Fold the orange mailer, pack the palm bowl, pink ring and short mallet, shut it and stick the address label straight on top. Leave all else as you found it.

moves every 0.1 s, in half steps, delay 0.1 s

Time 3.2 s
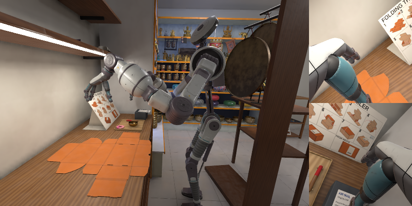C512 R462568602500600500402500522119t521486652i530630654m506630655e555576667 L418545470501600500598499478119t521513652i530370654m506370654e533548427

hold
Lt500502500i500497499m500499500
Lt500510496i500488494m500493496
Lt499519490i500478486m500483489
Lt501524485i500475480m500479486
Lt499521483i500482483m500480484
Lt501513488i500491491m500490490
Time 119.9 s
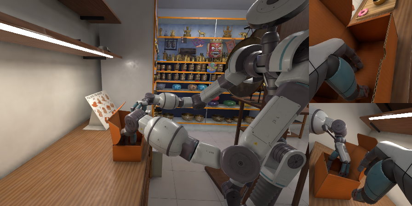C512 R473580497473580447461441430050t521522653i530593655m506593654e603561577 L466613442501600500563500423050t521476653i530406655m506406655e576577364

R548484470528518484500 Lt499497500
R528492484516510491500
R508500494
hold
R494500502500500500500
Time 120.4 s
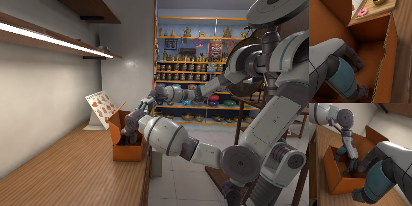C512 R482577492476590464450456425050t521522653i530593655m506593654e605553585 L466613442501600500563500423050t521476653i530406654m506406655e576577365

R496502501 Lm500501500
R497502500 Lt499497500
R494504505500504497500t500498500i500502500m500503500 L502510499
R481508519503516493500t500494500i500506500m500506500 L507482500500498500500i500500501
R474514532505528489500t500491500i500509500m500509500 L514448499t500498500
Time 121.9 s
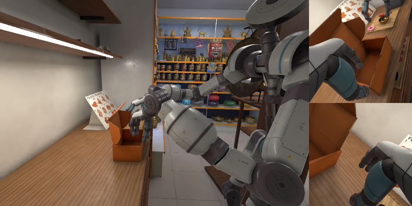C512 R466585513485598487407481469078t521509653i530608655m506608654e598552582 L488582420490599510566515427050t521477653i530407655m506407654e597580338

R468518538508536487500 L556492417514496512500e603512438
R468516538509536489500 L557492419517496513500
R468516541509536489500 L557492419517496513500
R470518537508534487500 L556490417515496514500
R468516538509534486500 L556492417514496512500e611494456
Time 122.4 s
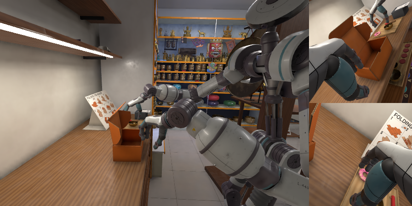C512 R458589524493600495400493500079t521509653i530608655m506608654e590554575 L502578400477594523566533432050t521477653i530407655m506407654e625581322

R472516533508530487500 L549494428513496511500
R484510522505520494500 L528498457509498506500
hold
hold
hold
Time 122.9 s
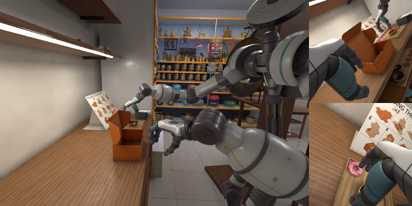C512 R454591529500600499401500517079t521509653i530608655m506608654e585553571 L509576389470591530565542437050t521477653i530407655m506407654e638580318

hold
hold
R500502497 L502500496
R500502497 L502500496
hold
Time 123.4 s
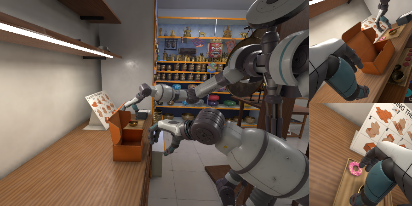C512 R454591529500600500401500517079t521509653i530608655m506608654e585553571 L510576389470591530565542437050t521477653i530407655m506407654e638580318

hold
B502500500
B511500500
B526499499
R494506499 B538498499
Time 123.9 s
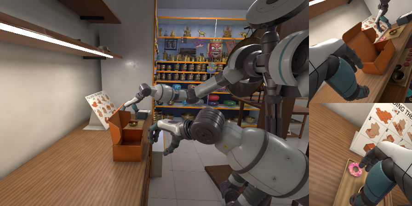C512 R451589529499600500401499517079t521509653i530608655m506608654e581553571 L507575389470590530565543437050t521477653i530407655m506407654e634580318

B541498499
B534499500
L503500500 B518499500
hold
hold
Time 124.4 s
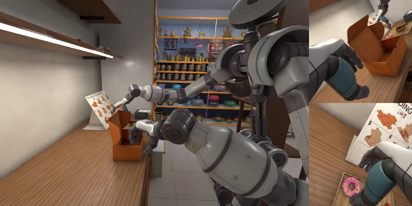C512 R435592531501600500401501517079t521509653i530608655m506608654e567554572 L490577390471591530565541436050t521477653i530407655m506407654e620580319

hold
hold
hold
hold
hold
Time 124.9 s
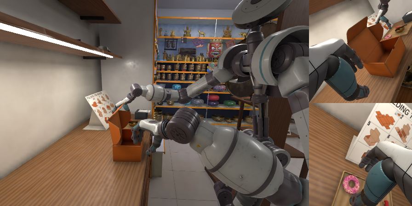C512 R436592531500600500401500517079t521509653i530608655m506608654e568554572 L491577390471591530565542437050t521477653i530407655m506407654e620580319

hold
hold
hold
R489544505
R483582507
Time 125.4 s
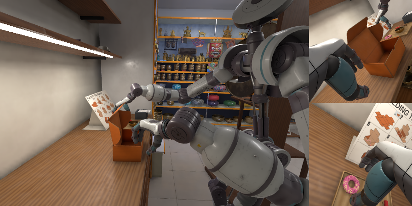C512 R436593531500600500401500517079t521509653i530608655m506608654e568554572 L492576390470591530565542437050t521477653i530407655m506407654e620580319

R492592506
R500566503
R512538499
R524526495
R524516495
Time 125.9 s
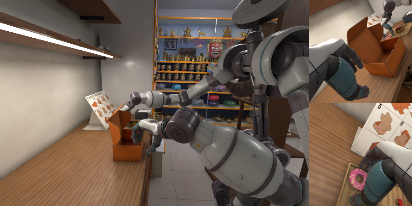C512 R437608531500600500401500517079t521509653i530608655m505608654e571559569 L492576390470591530565542436050t521477653i530407655m506407654e620580319

R520522498
Ri500496500
R507520500i500493500
Ri500490501
Ri500488501
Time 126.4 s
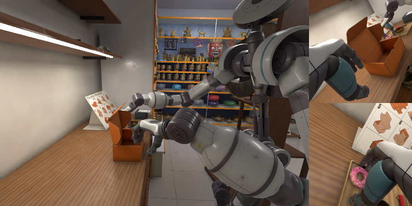C512 R439609531496600500402497517083t521508653i530615654m505608654e574561571 L492577390470591530565542437050t521477653i530407655m506407654e621580319

Rt500502500i500492501
Rt500505500i500491501
hold
Rt500505500i500492501
Rt500504500
Rt500504500
Rt500503500i500497501
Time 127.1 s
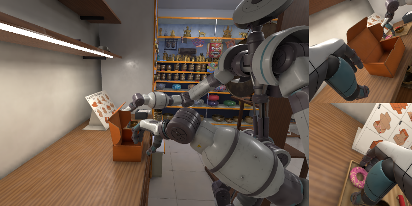C512 R439609531496600500402496517075t521516653i530615654m505608654e574561571 L492576390470591530565542437050t521477653i530407655m506407654e621580319

Rt500503500
hold
Rt500502500i500497500
Rt500502500i500497500
Rt500502500i500497501
Rt500502500
hold
Rt500502500i500498500
hold
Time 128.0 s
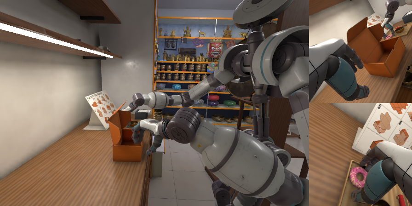C512 R439609531497600500402497517070t522521653i529616654m505608654e574561571 L492576390470591530565542437050t521477653i530407655m506407654e621580319

hold
Rt500501500i500498501
hold
Rt500501500
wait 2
Rt500501500
Rt500498500
Rt500502500i500495501m500498500
Rt500508499i500491501m500496500
Rt501512498i500489501m500495500
Ri500488501m500495500
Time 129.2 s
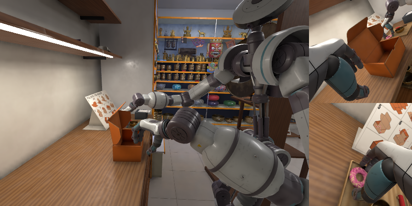C512 R439609531496600500402497517061t522529652i529615655m506605654e574561571 L492576390470591530565542437050t521477653i530407655m506407654e620580319

Rt500507499i500487501m500496500
Rt500503500m500496500
Rt499498501i500491500m500498500
Rt499496501i500492500
Rt499498500
R506518501
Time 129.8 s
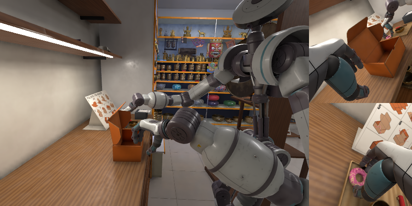C512 R438609531496600500402497517057t522530653i529614654m505602654e574561571 L492576390470591530565542437050t521477653i530407655m506407654e620580319

hold
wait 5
R504516502
R504502502
R504486502
R503460500e485478511
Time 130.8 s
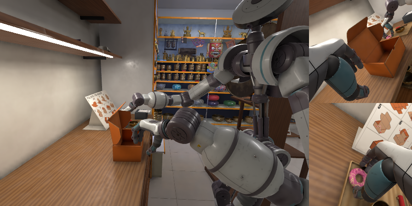C512 R439608531498600500402498517055t522530652i529609655m505602654e574560571 L492576390470591530565542437050t521477653i530407655m506407654e620580319

R500438500i500496500m500498499
R500428500t500501500m500498500
R502438499
R500460500t500502500i500499500
R500488500t500503500m500498500
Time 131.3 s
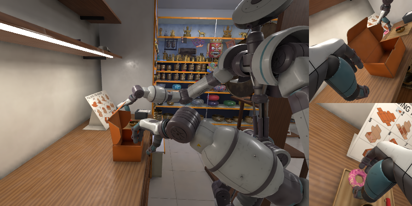C512 R439592531499600500402499517053t522530652i529605655m505601655e571554574 L492576390470591530565542437050t521477653i530407655m506407654e620580319

Ri500499500
R498502501i500498500m500497500
R503500498500498500500
R528494480500490500500
R551488461500482500500t500503499m501497499
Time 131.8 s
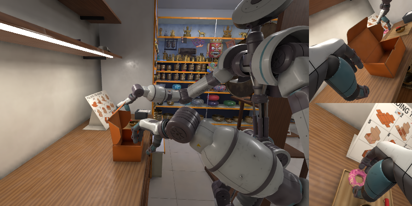C512 R441592529500600500401500514051t522530653i529603655m505600655e572554575 L492576390470591530565542437050t521477653i530407655m506407654e620580319

R565484450499476498500
R567482449499476498500
R565482450499476498500
R564484449500476497500e525490524
R564482449499476498500m500497500e522488524
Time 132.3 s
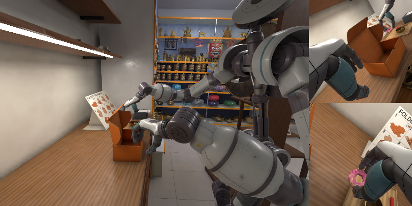C512 R458587517499600501400499494050t522530652i529603655m506600654e579554581 L492576390470591530565542437050t521477653i530407655m506407654e620580319

R566482447499476498500
R567486449498476497500t500503500
R563484447498476497500
R556484444499476498500
R548488440499476498500
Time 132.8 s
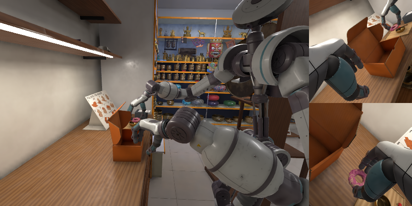C512 R474582503499600500404499473050t522531653i529603655m506600655e584552585 L492576390470591530565542437050t521477653i530407655m506407654e620580319

R539490435499474498500i500499500
R530492429499474498500
R522496425499474498500
R515498422499474498500
R509500417499472498500
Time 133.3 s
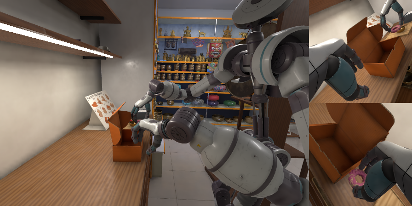C512 R481580485499600500413500451050t522531653i529602655m506600655e579554580 L492576390470591530565542436050t521477653i530407655m506407654e620580319

R506502416499472498500
R500500418499472498500
R496502419499474498500
R487504421500478500500
R479506424500482500500m500496499
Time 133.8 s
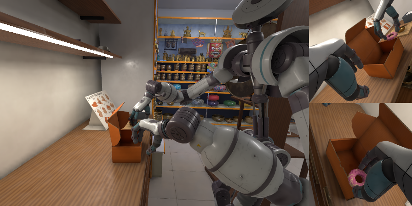C512 R481580463500600500427501432050t522531653i529602655m506600655e567558568 L492576390470591530565542436050t521477653i530407655m506407654e620580319

R468506429500484500500
R461510432498488501500
R459516436498490501500t500504499 L500500500
R462522444500490500500m500497500
R468534459e477504462
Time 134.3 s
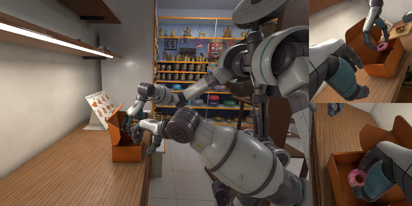C512 R471584446501600501435501424050t522531653i529602655m506600655e556559552 L492576390470591530565542436050t521477653i530407655m506407654e620580319

R479550471498498501500e494510475
R488564484t499503500
R495570494
R500574497
R500566497i500499500m500496499
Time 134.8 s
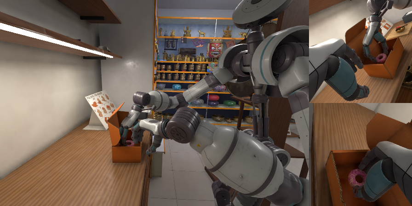C512 R468600442501600500436501423050t522531653i529602655m506600655e557564547 L492576390470591530565542436050t521477653i530407655m506407654e620580319

R499548498t500504499
R500532500
R501520502
R503518500
R501512502
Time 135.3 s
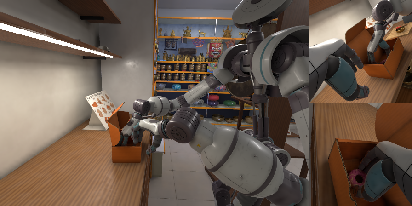C512 R468608441500600500436500423049t522531653i529601655m505600655e559566547 L492576390470591530565542437050t521477653i530407655m506407654e620580319

R500506500
hold
hold
R499502498t500503500m500497500
Rt500501500m500499500
R496502498t500499500m500501500
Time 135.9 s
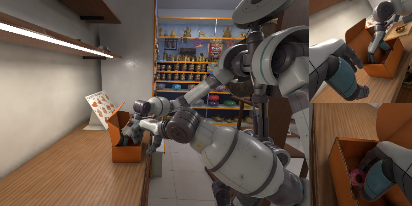C512 R468608441500600500436500423049t522530653i529601654m505599655e559567546 L492576390470591530565542437050t521477653i530407655m506407654e621580319

R496500498i500501500
R496482498i500502500m500502500
R499460498t500499500m500502500
R500428500t500495500i500504500m500504500
R505410504t500486500i500507500m500506500
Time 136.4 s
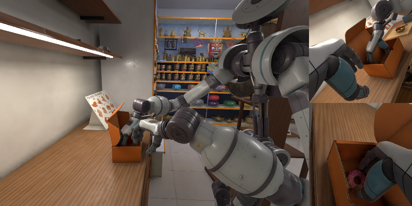C512 R467603441500600500436500423053t522529653i529603654m505601655e557564547 L492576390470591530565542437050t521477653i530407655m506407654e620580319

R517410517t500483500i500509500m501509500
R535426534t500483500i500510500m501510500
R554450554t500485500i500511500m500511500
R564464572t500487500i500511500m500511500
R563478583i500506500m500506500
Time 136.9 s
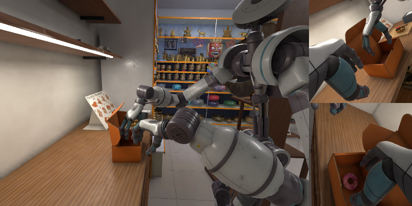C512 R476584449499600500436500423091t522506653i529618655m506616655e561559559 L492576390470591530565542437050t521477653i530407655m506407654e621580319

R553482590500502497500i500501500m500502500
R538490596500506497500i500498500m500499500
R524494604500510497500i500498500m500498500
R511498611500510497500i500498500m500497500
R504500611502510499500i500498500e557460572
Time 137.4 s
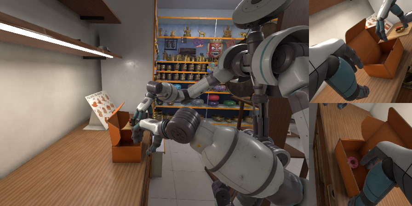C512 R486581474500600500432500427100t522499653i529620655m506619655e577553580 L492576390470591530565542437050t521477653i530407655m506407654e621580319

R495504610502510499500i500497500
R489508607499510498500
R476512604499508498500
R470516601500506500500
R459518597503506500500
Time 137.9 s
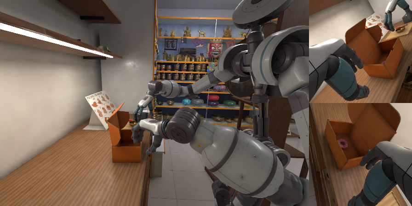C512 R483582502500600499426500432097t522499653i529617655m506617655e589544593 L492576390470591530565542437050t521477653i530407655m506407654e621580319

R453524596502506499500
R449526594500506500500
R447524593500506500500
R448524592501506502500
R448524592501506502500
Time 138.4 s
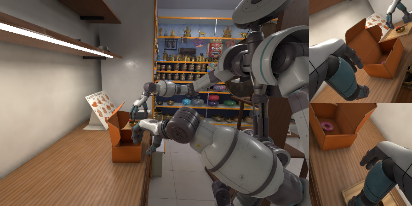C512 R471588526501600499423500436097t522499653i529617655m506617655e590541595 L492576390470591530565542437050t521477653i530407655m506407654e620580319

R448526592501506502500
R449522586501506502500
R468514555
R488506521
hold
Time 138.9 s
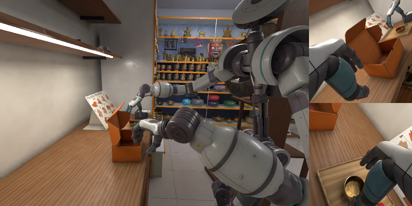C512 R460593546500600499420500439097t522499653i529617655m506617655e588541594 L492576390470591530565542436050t521477653i530407655m506407654e620580319

hold
R502500499502500499500
hold
R498520504
R496552508
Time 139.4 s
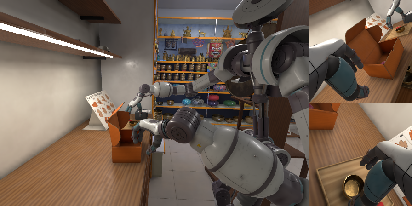C512 R460594546500600500420500439097t522499653i529617655m506617655e588542594 L492576390470591530565542437050t521477653i530407655m506407654e620580319

R496568508
R498554504
R498532501
R500528500
R502522499
